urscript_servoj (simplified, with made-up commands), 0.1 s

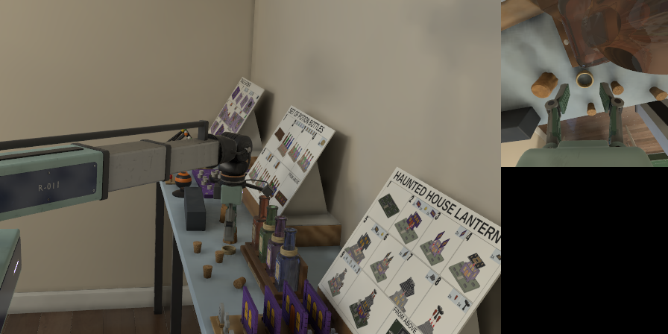R joints -42 87 161 161 0 -87 58, 626 527 858, 0 0 -100, -26 -97 0, 53. Torso joints 633. Base. Camera 315 -989 1429, 22 94 -25, 98 -21 5
servoj([-0.7412, 1.5231, 0.161, 0.161, 0.0004, -1.5236, 1.0062])
rq_move(116)
set_torso([0.633])
set_base([0.000, 0.000, 0.0000])

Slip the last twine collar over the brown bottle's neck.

servoj([-0.7409, 1.5195, 0.161, 0.161, 0.0008, -1.5199, 1.0053])
